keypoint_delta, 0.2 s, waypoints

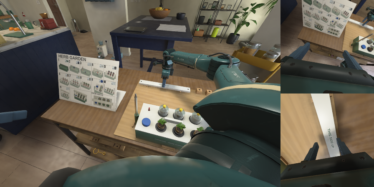R 174 470 607, 1 100 -1, 29 1 96, 60. L -352 213 158, 13 70 70, 99 -1 -17, 110. Base. Head -35 44. Camera 533, 0 69 72, 100 0 0

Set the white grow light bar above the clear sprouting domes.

R505506510501501501499499502 L500500500
